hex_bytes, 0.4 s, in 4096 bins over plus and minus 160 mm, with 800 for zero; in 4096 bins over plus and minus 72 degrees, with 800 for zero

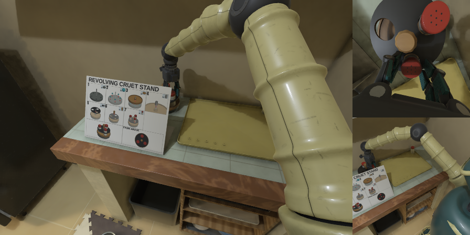R -27 478 796, 0 100 0, 90 0 43, 55. Base. Camera 595, 0 64 77, 100 0 0

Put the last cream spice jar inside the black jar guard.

6F79DA5998038027AE6E2800800800
